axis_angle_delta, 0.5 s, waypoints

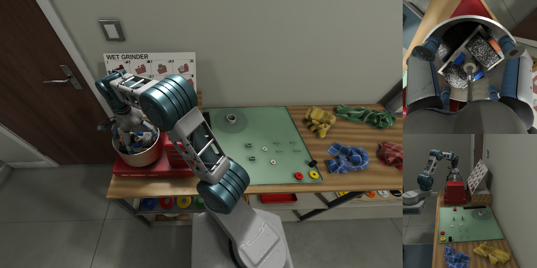R 469 446 182, 0 0 -100, 100 0 0, 158, tips 0 -89 158, 88 0 158, 0 87 160, -88 0 159. Base. Camera 15 163 774, 62 0 -79, -1 -100 0

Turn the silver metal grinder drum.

position: 0.0 0.0 0.0; rotation: -0.12 0.80 -0.59 0.3; gripper: 13.6; thumb: 0.0 1.3 0.0; index: -1.1 0.0 -0.1; middle: 0.0 -1.1 -0.2; ring: 1.1 0.0 -0.1
base: 0.0 0.0 0.0
